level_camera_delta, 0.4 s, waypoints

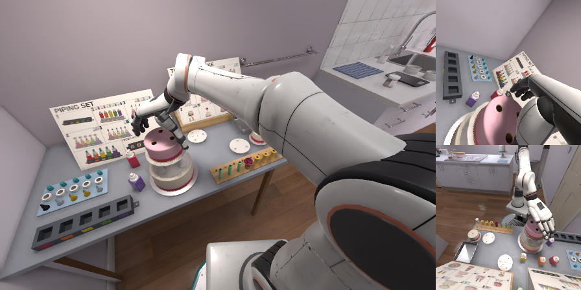R -212 417 438, -6 100 3, -93 -6 36, 136, tips 23 -37 164, 30 158 171, 5 156 173, -18 153 169, -41 168 130. Base. Camera 1459, 0 72 70, 100 0 0

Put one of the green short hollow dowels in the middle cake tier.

R500490500t498502499i500506497m500508496r500511495l501499501 B500500500
